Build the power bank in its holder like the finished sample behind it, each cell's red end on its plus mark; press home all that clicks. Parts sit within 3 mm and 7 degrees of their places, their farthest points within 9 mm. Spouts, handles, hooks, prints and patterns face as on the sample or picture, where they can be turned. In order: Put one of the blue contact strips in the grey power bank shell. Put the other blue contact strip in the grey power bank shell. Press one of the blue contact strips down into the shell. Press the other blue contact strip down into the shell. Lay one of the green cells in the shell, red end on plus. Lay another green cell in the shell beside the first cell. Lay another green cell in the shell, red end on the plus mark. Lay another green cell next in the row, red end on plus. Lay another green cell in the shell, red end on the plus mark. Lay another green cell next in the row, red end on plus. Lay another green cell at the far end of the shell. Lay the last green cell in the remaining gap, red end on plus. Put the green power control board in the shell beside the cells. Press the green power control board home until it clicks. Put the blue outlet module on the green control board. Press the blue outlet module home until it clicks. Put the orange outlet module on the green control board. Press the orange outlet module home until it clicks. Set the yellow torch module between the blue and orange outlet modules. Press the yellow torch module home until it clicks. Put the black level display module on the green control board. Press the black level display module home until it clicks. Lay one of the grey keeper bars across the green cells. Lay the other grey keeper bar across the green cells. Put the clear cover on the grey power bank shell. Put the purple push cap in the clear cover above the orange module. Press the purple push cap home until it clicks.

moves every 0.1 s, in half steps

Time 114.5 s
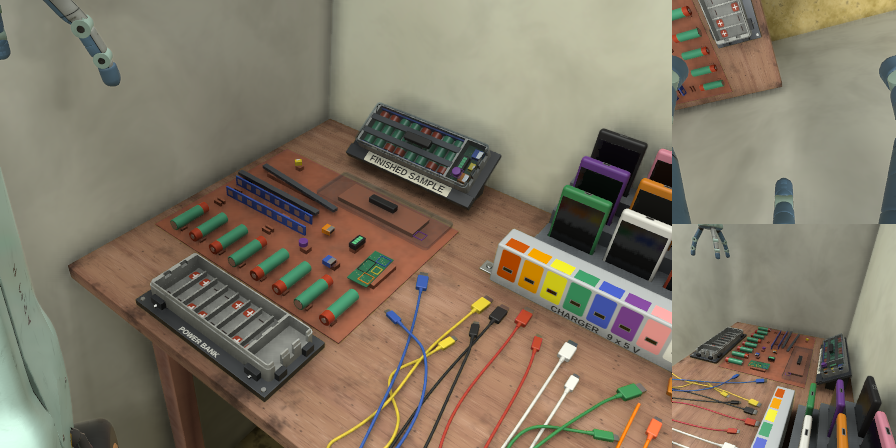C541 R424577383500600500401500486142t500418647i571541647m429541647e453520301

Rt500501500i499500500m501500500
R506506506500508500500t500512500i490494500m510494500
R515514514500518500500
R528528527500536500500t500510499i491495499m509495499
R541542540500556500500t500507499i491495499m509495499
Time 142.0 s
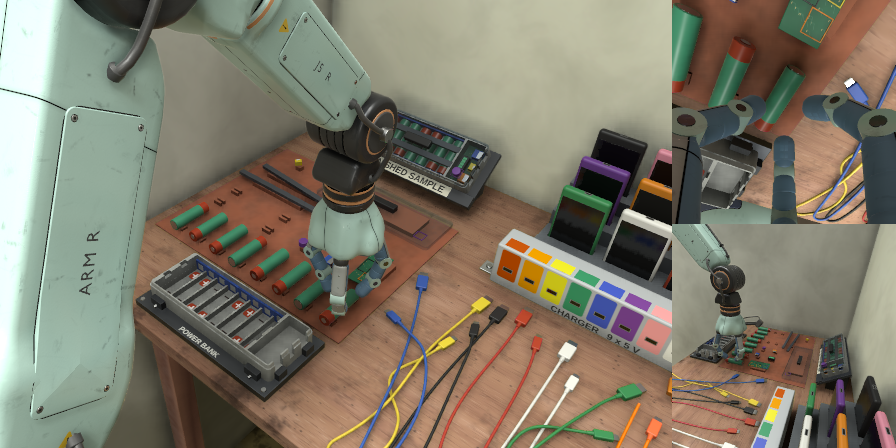C541 R506653387501600500577499437032t500476647i521512646m479512646e467531335

R500532500502500501500
R500522500
R500512500
hold
hold
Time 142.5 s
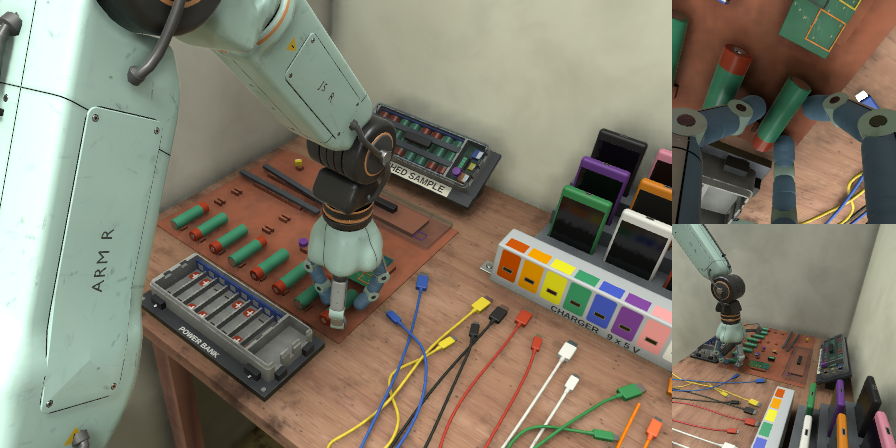C541 R506658387500600500577500437032t500476647i521512646m479512646e469533338

hold
Rt500510500i491495500m508495500
Rt500503499i497498499m503498499
Rt500504500i497498500m503498500
Rt500499500i495497500m505497500
Ri496497500m504497500
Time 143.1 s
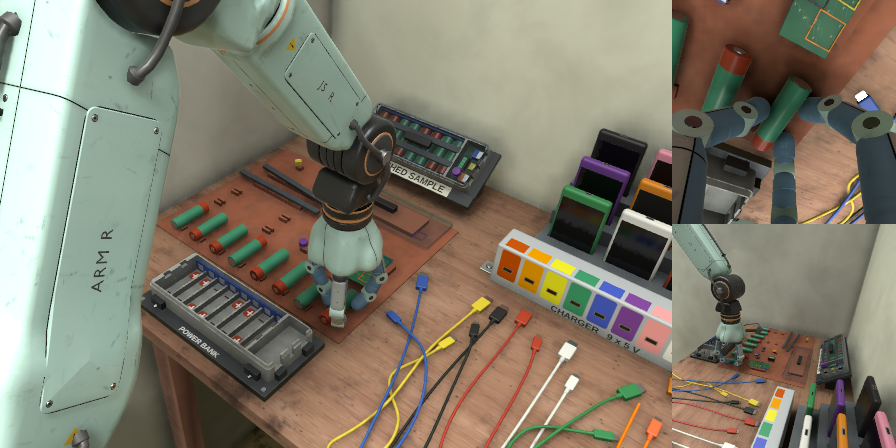C541 R506658387500600500577500437025t500479647i517511647m482510647e469533338

Ri495497499m505497499
Rt500505498i496497497m504497497
Rt500509497i493495496m508495496
Rt500511496i491494495m509494495
hold
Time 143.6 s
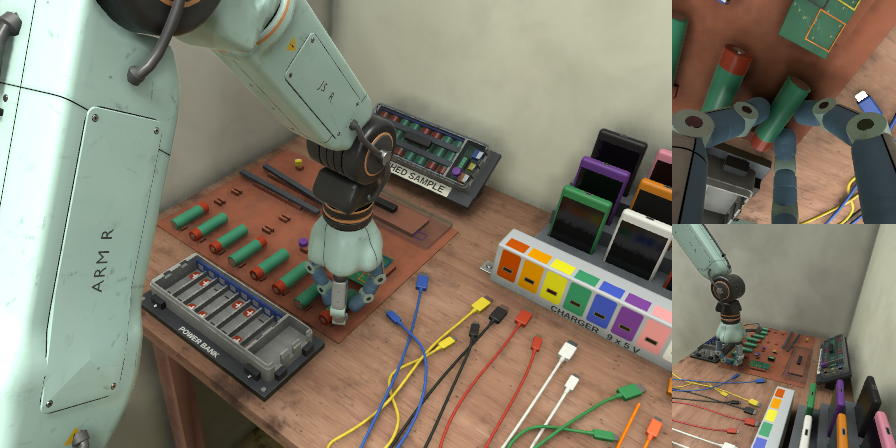C541 R506658387500600500577500437019t500479647i514509646m487509646e469533338

R500494500
R500484500
R498468499498500499500
R495452497
R482452491494500494500
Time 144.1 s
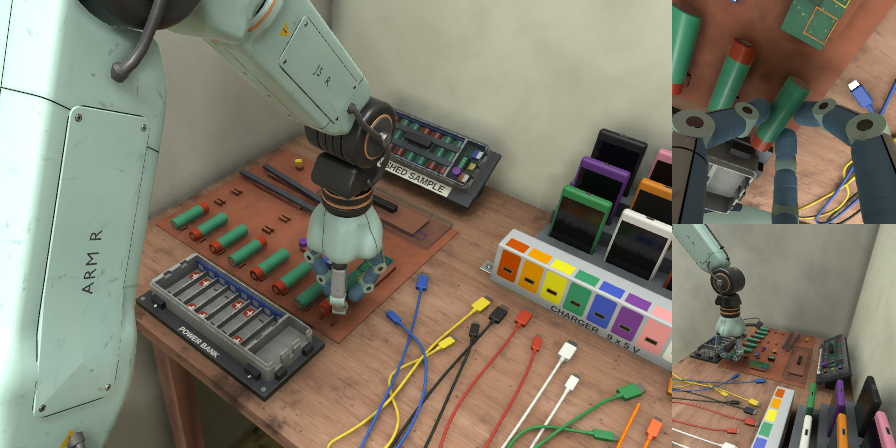C541 R505651387501600500577499437018t500480647i513509646m487509646e466531334

R459468482486500484500
R442486476480500478500
R437496473480500476500
R438502471478500475500
R436504470478500475500
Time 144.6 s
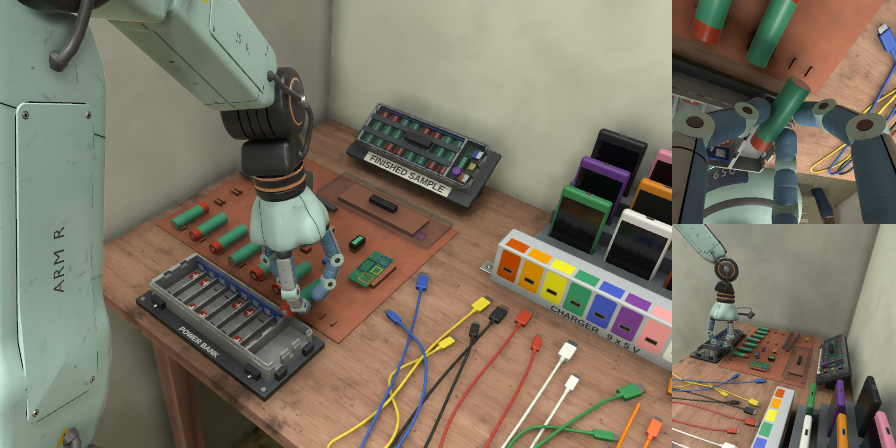C541 R492647379520597484575474439018t500480647i513509646m487509646e457528330

R442502476480500478500
R450502478483500482500
R461502483488500485500
R474502489492500490500
R486500492494502494500
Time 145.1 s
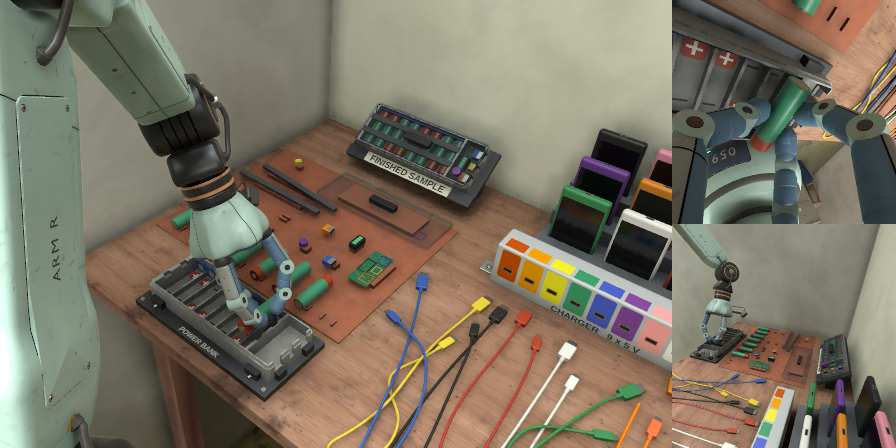C541 R481647374535589472570455444018t500480647i513509646m487509646e452528332

R495500497
hold
hold
hold
R501508498
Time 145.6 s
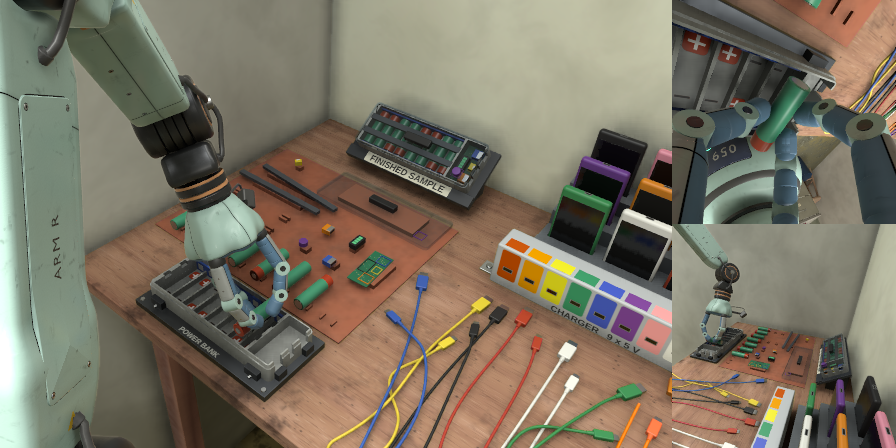C541 R480648373537588470568453444018t500480647i513509646m487509646e452529332

R499516497499500502500
R498518499
R500516500
R500510500
hold
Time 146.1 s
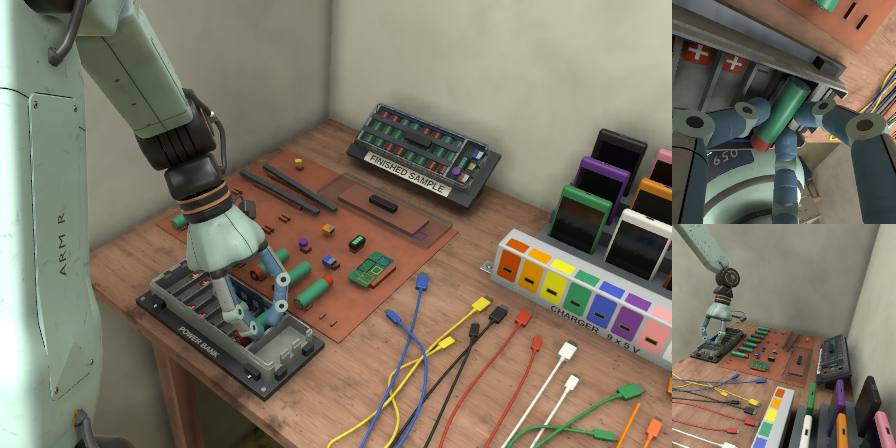C541 R480652373536588470569453445018t500480647i513509646m487509646e452530335

hold
R500500500m507494496
Rt500506497i496496497m503496497
Rt500500499i503500500m497500500
Rt500497500i507503501m492503501
Rt500497500i508503501m492503501
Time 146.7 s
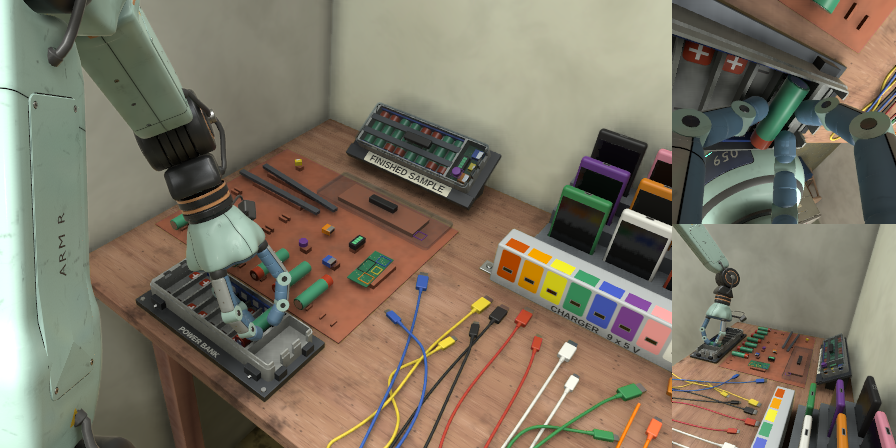C541 R480652373536588470569453445023t500478647i515510646m485510646e452530335

Rt500497500i507503501
Rt500499500i506502501
Ri505502501m496502501
R502498501i505502501
R503486502502500501500
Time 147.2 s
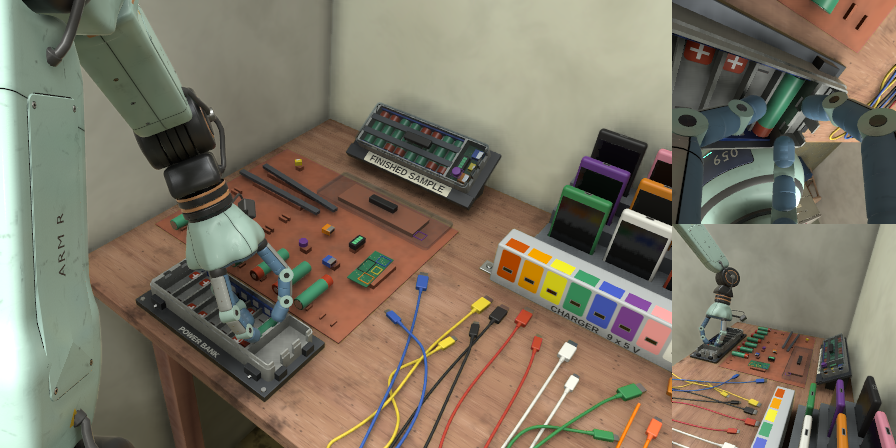C541 R480651373536588470569453445033t500476647i522512647m478512647e452530335

R503474507503500502500
R510476522508500510500i499500500m501499500
R517488541514500518500i497499500
R523498554519500523500
R525502558520500524500
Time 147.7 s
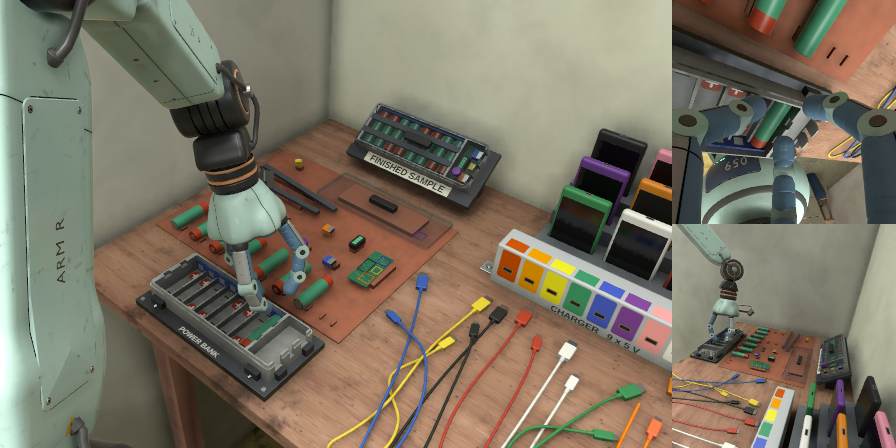C541 R483647383522596481574470440032t500476647i521512647m479512647e454529332

R526504561521500523500
R526506561521500523500
R523506554520498522500
R521504546518498521500
R514504535514500516500
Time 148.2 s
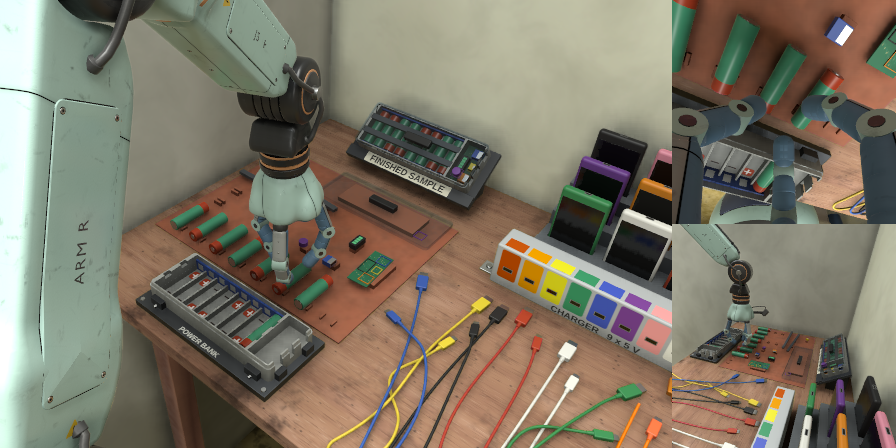C541 R489649398502600497578497437032t500476647i521512647m479512647e460531337

R510502522509500508500
R505500510505500503500
hold
R500500500
hold
R498502499
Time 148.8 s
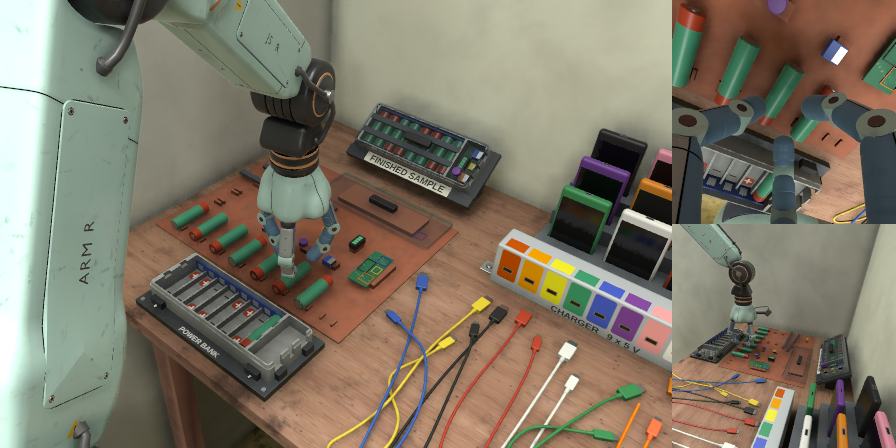C541 R489649400500600501578500437032t500476647i521512647m479512647e462532338

R498510499
R500518500
R500528500
R500536500
R500532500
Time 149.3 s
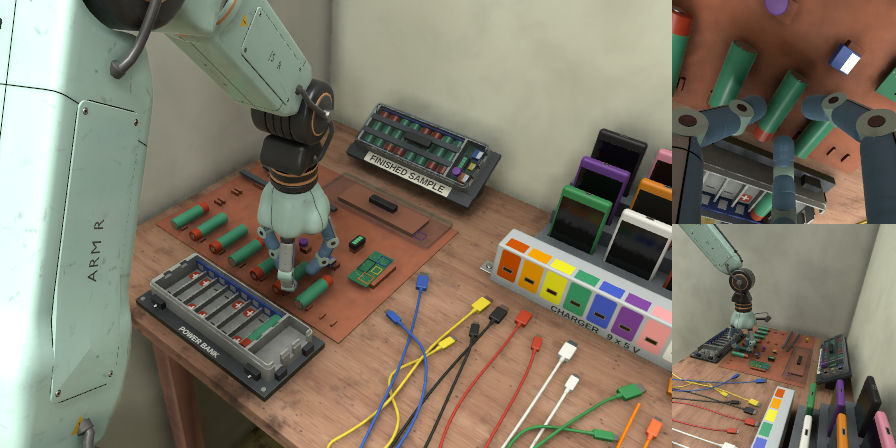C541 R489656400500600500578500437032t500476647i521512647m479512647e463534341

R500522500500498500500
R498512499
hold
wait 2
Rt500506500i495497500m509495500
hold
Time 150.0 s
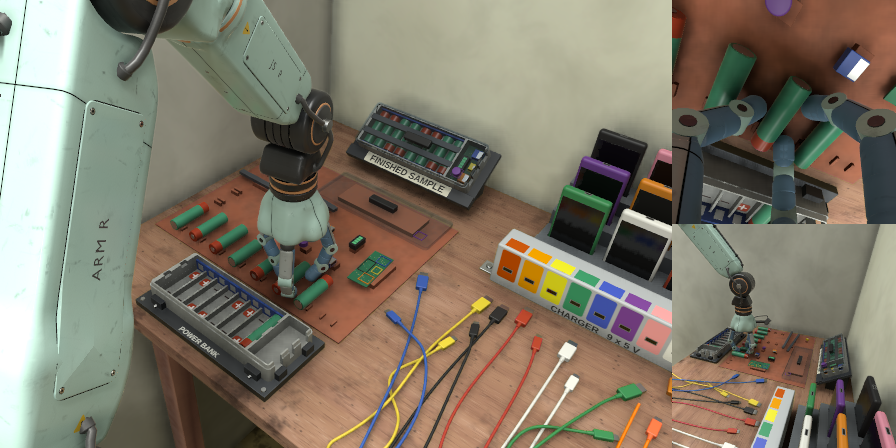C541 R489658400500600500578500438029t500477647i520511647m481511647e463535342

Rt500506500i495497500m505497500
Rt500500499i494497499m500500499
Rt500504498i497498498m504497498
Rt500507497i494496497m509494496
Rt500511496i491494495m513492494
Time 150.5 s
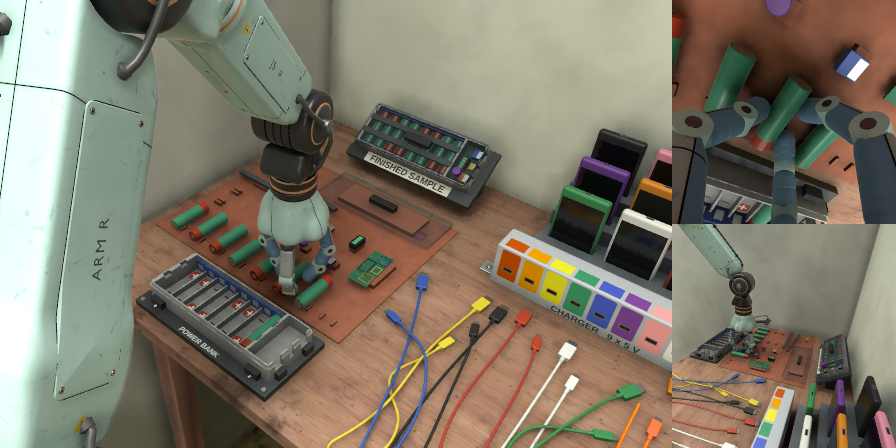C541 R489658400500600500578500438023t500479647i516510647m485510647e463535342

hold
R500494500m510492495
R500484500i491494495m510493495
R501470498498500499500
R499454494
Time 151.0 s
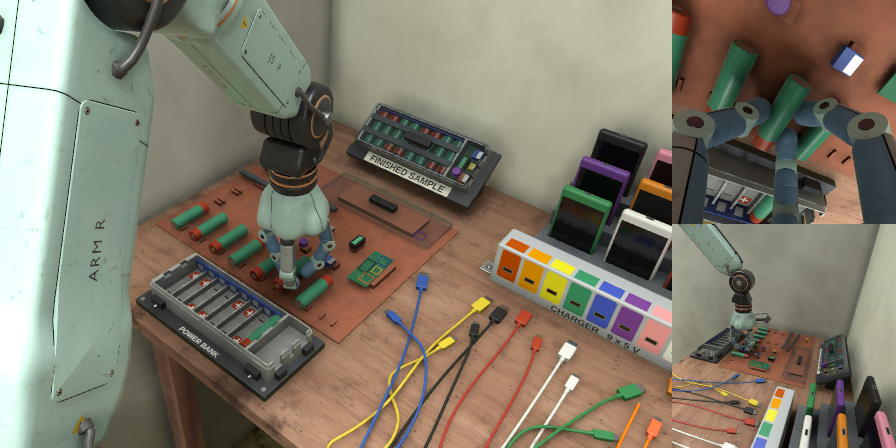C541 R489656400500600500578500438019t500480647i514509646m487510647e463534341

R487452480496500495500i494495497m509492495
R472468454492502490500
R462486436488500485500
R458496431486500484500
R458500434486500484500
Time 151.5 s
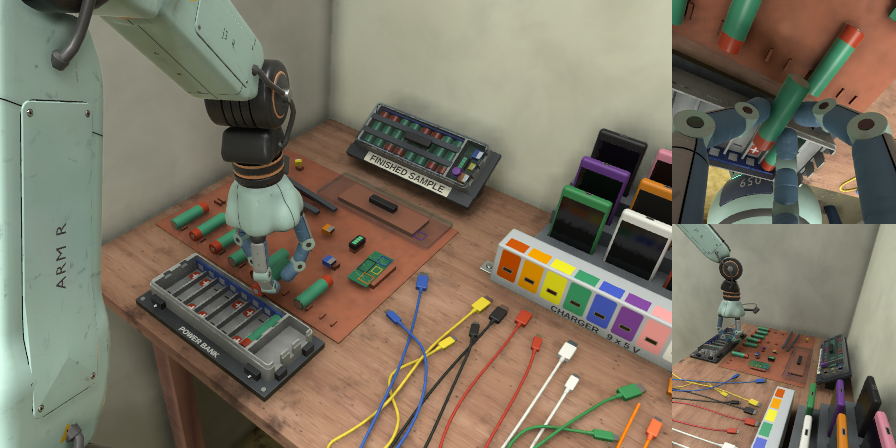C541 R482648387510599492578487438018t500480647i513509645m488510646e456528330

R464502440487500487500
R475502454490500489500m508491495
R481500470493500493500
R489500484
hold
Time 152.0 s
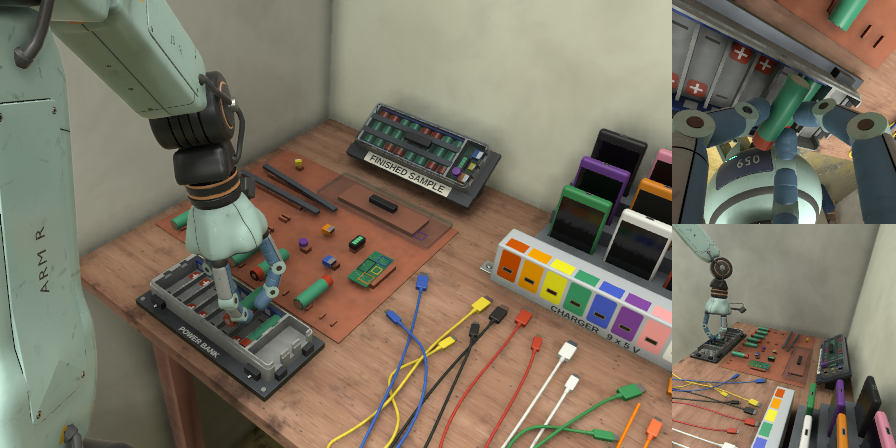C541 R476648376519597485576476440018t500480647i513509645m488509646e453525325

hold
R500500500
hold
R498506499501502498500
R499516497501506498500
R499522497501506498500t500511496i495495498m507490495
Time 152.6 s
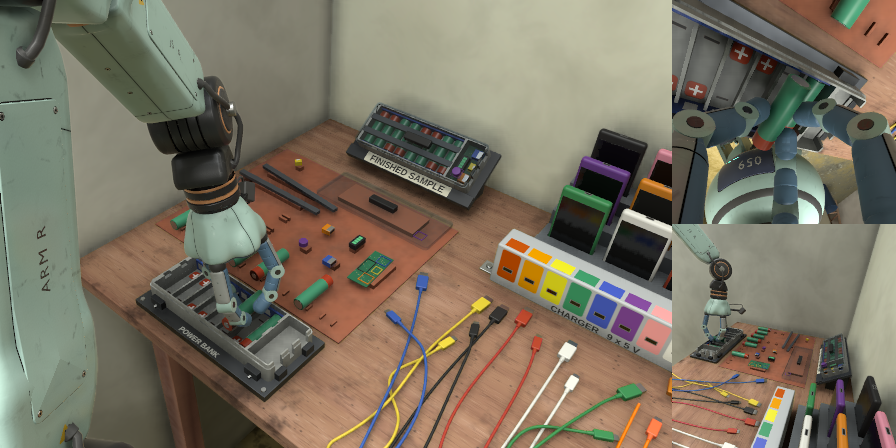C541 R476649375519597485575476438018t500480647i513509645m488509646e453526326

R500524500
R500518500
R500508500
Rt500511496i493495496m509494495
hold
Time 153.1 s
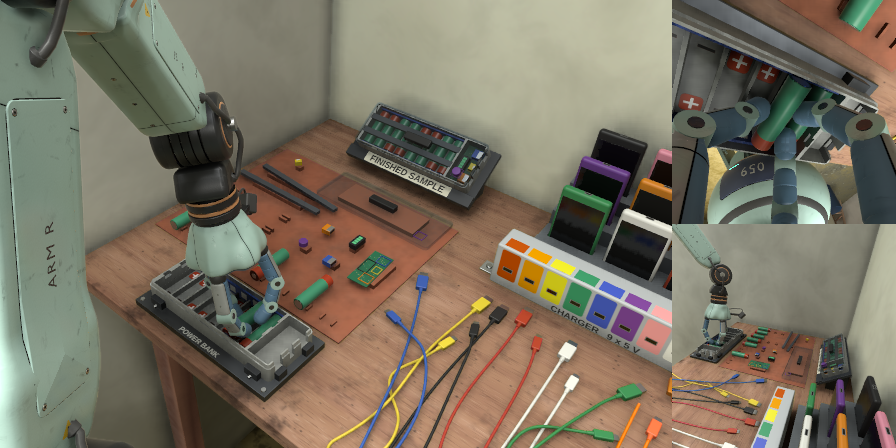C541 R476653375519597485574476437018t500480648i513509646m487509646e453527329

hold
Rt500505498i497497498m504496498
Rt500499500i501500500m500499500
Rt500497500i502501500m498500500
Rt500496500i504502500m496501500
